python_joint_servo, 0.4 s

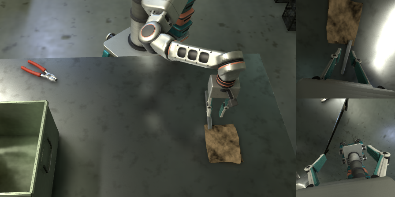R joints 116 3 -87 91 -103 115 -128, 415 57 278, 0 0 -100, 0 -100 0, 144. L joints 70 17 77 90 62 137 74, 350 752 68, 3 3 -100, 71 -70 0, 34. Torso joints 286. Camera 1023 1064 1083, -42 -42 -81, -73 68 2
right.servo_j([2.030, 0.055, -1.513, 1.596, -1.799, 2.006, -2.238])
right.gripper.move(0.144)
left.servo_j([1.223, 0.294, 1.336, 1.569, 1.080, 2.391, 1.283])
left.gripper.move(0.034)
torso.move(0.286)

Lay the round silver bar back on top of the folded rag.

right.servo_j([2.030, 0.056, -1.512, 1.599, -1.799, 2.004, -2.236])
left.servo_j([1.206, 0.190, 1.397, 1.739, 1.028, 2.376, 1.189])
